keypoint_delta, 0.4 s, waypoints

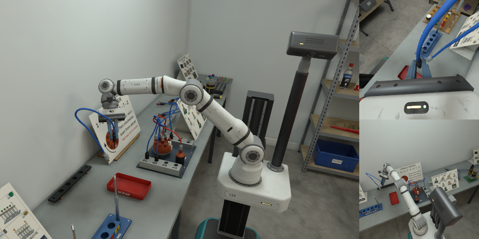R -247 578 940, 21 74 -63, -94 -3 -35, 13. Base. Camera 1716, 3 45 89, 100 -6 0

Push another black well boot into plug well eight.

R501492501492500498515501507 B500500500
